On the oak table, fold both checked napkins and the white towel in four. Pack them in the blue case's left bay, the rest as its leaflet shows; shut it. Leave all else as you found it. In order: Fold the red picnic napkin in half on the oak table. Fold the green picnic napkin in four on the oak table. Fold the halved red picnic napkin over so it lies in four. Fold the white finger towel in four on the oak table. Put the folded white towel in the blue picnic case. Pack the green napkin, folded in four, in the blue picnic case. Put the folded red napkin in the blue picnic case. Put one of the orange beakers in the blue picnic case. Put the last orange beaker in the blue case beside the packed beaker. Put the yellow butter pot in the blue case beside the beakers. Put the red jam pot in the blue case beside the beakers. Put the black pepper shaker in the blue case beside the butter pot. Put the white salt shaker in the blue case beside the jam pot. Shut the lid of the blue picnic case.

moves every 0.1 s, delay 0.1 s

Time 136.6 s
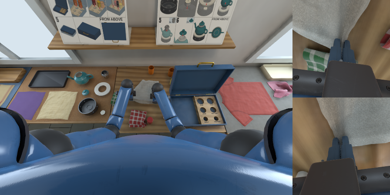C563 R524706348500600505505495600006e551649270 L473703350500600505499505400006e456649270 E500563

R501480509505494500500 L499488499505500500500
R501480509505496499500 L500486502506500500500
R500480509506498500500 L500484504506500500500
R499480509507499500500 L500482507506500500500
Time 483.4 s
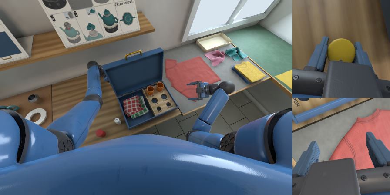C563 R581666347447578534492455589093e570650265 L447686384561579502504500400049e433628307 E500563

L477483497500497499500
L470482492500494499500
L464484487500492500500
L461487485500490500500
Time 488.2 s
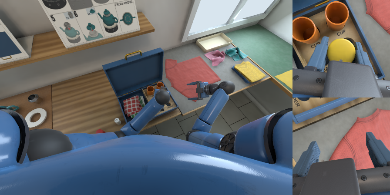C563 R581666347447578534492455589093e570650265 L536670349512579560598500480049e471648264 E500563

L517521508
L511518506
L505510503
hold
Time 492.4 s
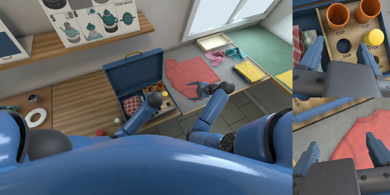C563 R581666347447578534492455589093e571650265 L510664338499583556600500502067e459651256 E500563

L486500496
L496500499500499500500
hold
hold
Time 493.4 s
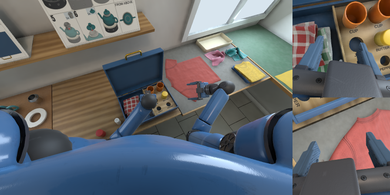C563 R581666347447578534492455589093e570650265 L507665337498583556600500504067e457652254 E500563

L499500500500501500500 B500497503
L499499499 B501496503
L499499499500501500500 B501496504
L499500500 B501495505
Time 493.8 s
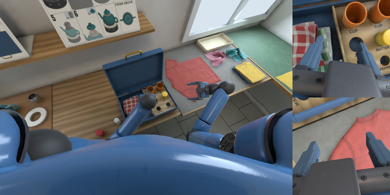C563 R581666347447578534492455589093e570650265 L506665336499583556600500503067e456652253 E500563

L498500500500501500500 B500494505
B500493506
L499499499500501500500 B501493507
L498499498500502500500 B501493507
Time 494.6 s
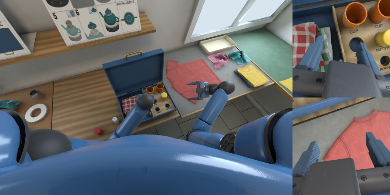C563 R581666347447578534492455589093e570650265 L504665336501583555600500498067e454652252 E500563

L498500499500502500500 B501489510
L497499499500502500500 B501489511
L496499499500502500500 B501488512
L496500499500502500500 B501488512
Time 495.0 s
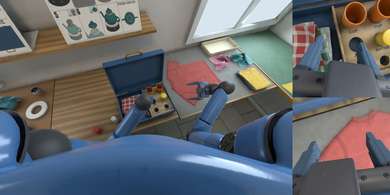C563 R581666347447578534492455589093e570650265 L503664336503583555600500495067e453652250 E500563

L496500499500502500500 B502487512
L496500498500503500500 B502487512
L496500499500503500500 B502486512
L496500499500503500500 B501486513
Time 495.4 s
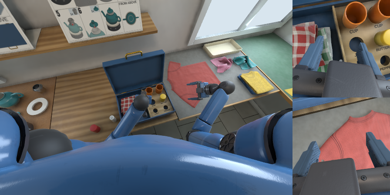C563 R581666347447578534492455589093e570650265 L501665335505583555600500491067e452652249 E500563

L496500499 B501485514
L496500499500502500500 B501485514
L496499499500503500500 B502485514
L496500499500503500500 B502485515
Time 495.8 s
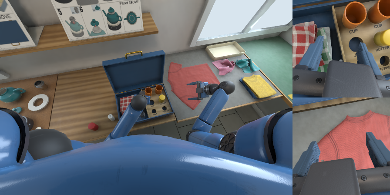C563 R581666347447578534492455589093e570650265 L499665335507583555599500487067e450652247 E500563

L495500499500503500500 B502484515
L495500499500503500500 B502483515
L495500499500503501500 B502483516
L495500499500503501500 B502484516
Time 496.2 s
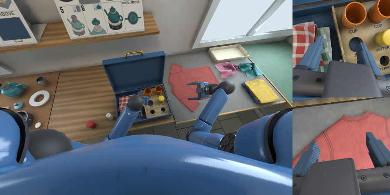C563 R581666347447578534492455589093e570650265 L497665334509583555598500483067e449652245 E500563

L495499499500504500500 B502484516
L495499500500503499500 B502483516
L495500500500503500500 B502483516
L495500499500503500500 B502483516
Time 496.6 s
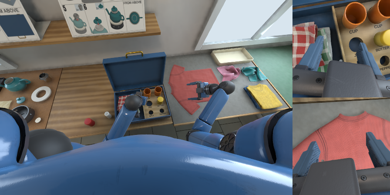C563 R581666347447578534492455589093e570650264 L495665334513583554597500477067e447652244 E500563

L495500499500503500500 B502483516
L495500499500504500500 B502482516
L495500500500503500500 B502482516
L495500500500503500500 B501483516
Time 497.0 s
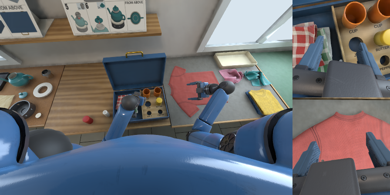C563 R581666347447578534492455589093e570650265 L493665334515583553596500473067e447652242 E500563

L495500500500503500500 B501483516
L494499499500503500500 B502483516
L494499499500503500500 B502483516
L495500501500503500500 B502483516
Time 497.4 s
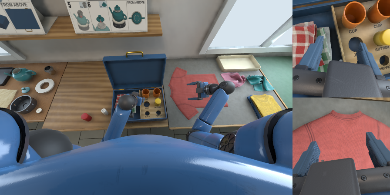C563 R581666347447578534492455589093e570650265 L490664334518583552595500468067e447652240 E500563

L496500501500503500500 B502483516
L495500500500503500500 B502484516
L495500500500503500500 B502484515
L495500500501503500500 B502484515
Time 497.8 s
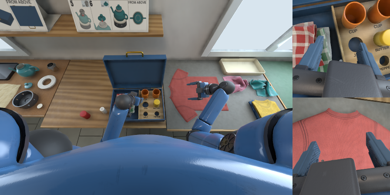C563 R581666347447578534492455589093e570650265 L488665334520583551593500464067e447652239 E500563

L495500500501503500500 B502484515
L495500500500503500500 B502485514
L496499500500503500500 B501485514
L496500500500503500500 B501486514
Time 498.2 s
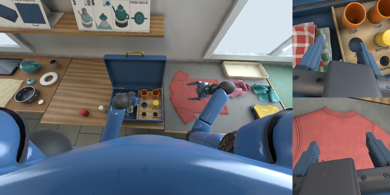C563 R581667347447578534492455589093e570650265 L486665334523583551591500459067e447652237 E500563

L495500500500503500500 B501486513
L496500500 B502486512
L496500501500502500500 B502486512
L497500501500503501500 B502487512
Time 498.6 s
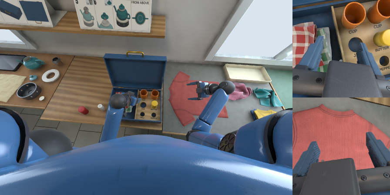C563 R581666347447578534492455589093e570650265 L484665334525583550589500455067e447652237 E500563

L496500501 B501488512
L496499500500502500500 B501489511
L496499500 B501489511
L496500500500502500500 B501489510
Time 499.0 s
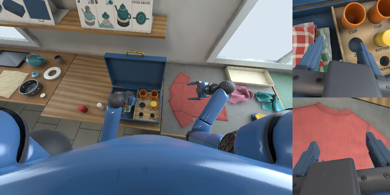C563 R581666347447578534492455589093e570650265 L483664334526583549588500453067e448652237 E500563

L497500501500502500500 B501490510
L498500501500502500500 B501491509
L498500501500502500500 B501491508
L497500500 B501491507
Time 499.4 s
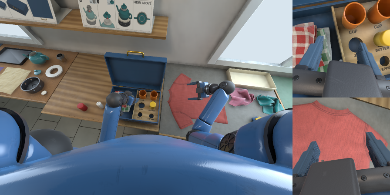C563 R581666347447578534492455589093e570650265 L482665335528583548587500450067e448652237 E500563

L497500500500501500500 B501492507
L498500500500502500500 B501494507
L498499500 B501494506
B500494505
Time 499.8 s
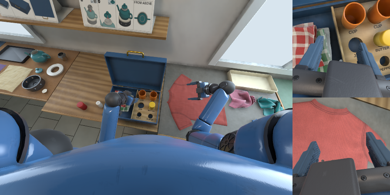C563 R581666347447578534492455589093e570650265 L481665335528583548586500448067e448652237 E500563

L498500500500501500500 B500495504
L499500500 B500496504
B501497504
L499500500 B500497503
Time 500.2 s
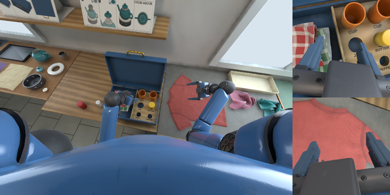C563 R581666347447578534492455589093e570650265 L480665335529583548585500448067e448652237 E500563

hold
L499500500500501500500 B500499501
hold
hold
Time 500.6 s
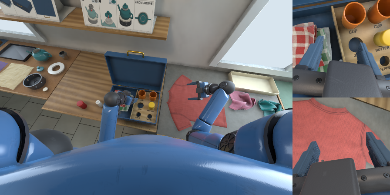C563 R581666347447578534492455589093e570650265 L480665335529583547585500447067e449652237 E500563

hold
R499500505498502501500 L490499500500498500500
R497500511495504503495 L479498499499495500503
R495500518493506505500 L468497499499493500500
R492501523491508506491 L459496500499491501500
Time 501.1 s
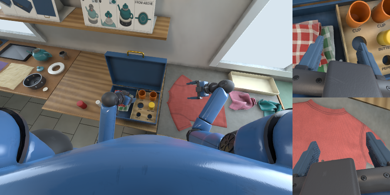C563 R580667351446578533497460591093e572649269 L474664335527583548587500451067e450651236 E500563

R490501525490509506500 L455497499498489501500
R489501525490509506495 L455498498498489501500
R488500525490509506500 L455498497499489501500
R487500525490509506496 L455498497499489501500
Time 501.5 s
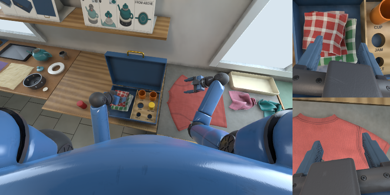C563 R576667361443577528513474596079e574645278 L455663334519585550594500465070e453651235 E500563

R486500526490509507500 L455499496498490501500
R485500526490509507496 L455500496498490501503
R484500526490509506500 L455500496498489501500
R483500526491509506497 L455500496498489501500
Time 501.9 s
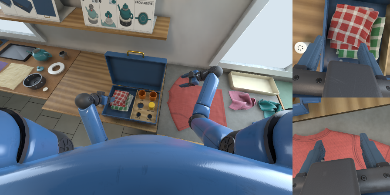C563 R568667374438575524529494595071e575641288 L433663332510586550598499482070e454652239 E500563

R482500525495507504500 L455500495499490501500
R480500525498506501497 L455501494499490501500
R478500526500506500500 L455503493499491500500
R476500527500505500497 L456504493499491500500
